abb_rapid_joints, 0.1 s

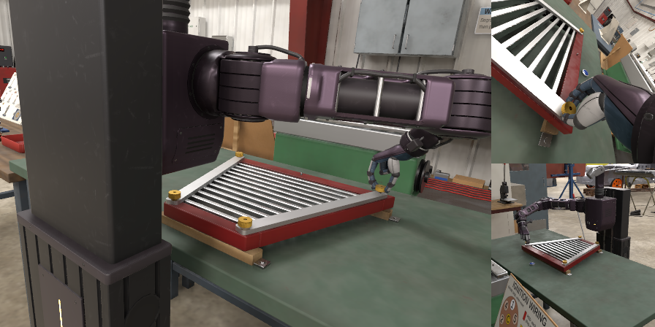R joints 90 67 -101 85 126 -61 -69, 486 -288 78, 0 0 -100, 26 96 0, 19, tips 13 22 104, 20 53 105, 6 54 105, -9 35 47, -18 35 43. Torso joints 650. Base. Camera -367 -475 335, 79 56 -27, 59 -80 7
MoveAbsJ [90.0,66.6,-101.0,84.5,126.0,-61.5,-69.1], vmax, fine, tool0;
g_MoveTo 18.5;
Set_thumb [12.9,22.4,104.2];
Set_index [20.2,53.2,105.2];
Set_middle [5.5,54.0,104.8];
Set_ring [-8.8,35.2,47.3];
Set_little [-18.3,35.2,43.0];
Set_torso [650.4];
Set_base [0.0,0.0,0.0];

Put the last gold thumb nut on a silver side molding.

MoveAbsJ [90.0,66.6,-101.1,84.6,125.9,-61.5,-69.1], vmax, fine, tool0;
g_MoveTo 23.1;
Set_thumb [12.7,19.0,104.3];
Set_index [20.1,56.6,105.2];
Set_middle [5.6,57.2,104.9];
Set_ring [-8.9,35.4,47.0];
Set_little [-18.0,35.2,43.0];
Set_base [0.2,0.0,0.0];
